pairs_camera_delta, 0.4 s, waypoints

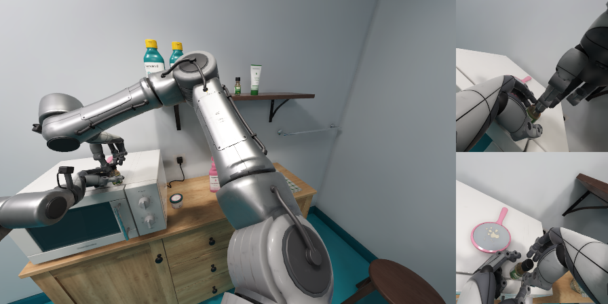R -420 47 560, 0 91 41, 2 -41 91, 32, tips 15 27 134, 26 75 136, 7 75 135, -11 43 71. L -426 86 577, 47 -3 88, 86 20 -46, 46, tips 13 -20 134, 26 -82 136, 6 -82 135, -11 -43 71. Camera 1425, 0 -91 -41

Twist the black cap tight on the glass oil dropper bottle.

R: position x=-4 y=+1 z=-2 rotation rx=+0.0 ry=+0.0 rz=+0.0 grip=+1 thumb thumb_x=+0 thumb_y=+0 thumb_z=+0 index index_x=+0 index_y=+0 index_z=+0 middle middle_x=+0 middle_y=+1 middle_z=+0 ring ring_x=+0 ring_y=+0 ring_z=+0 | L: position x=-2 y=+0 z=-4 rotation rx=+0.0 ry=+0.0 rz=+0.1 grip=-11 thumb thumb_x=+2 thumb_y=-7 thumb_z=+0 index index_x=-1 index_y=+8 index_z=+0 middle middle_x=+0 middle_y=+6 middle_z=+0 ring ring_x=+0 ring_y=+0 ring_z=+1
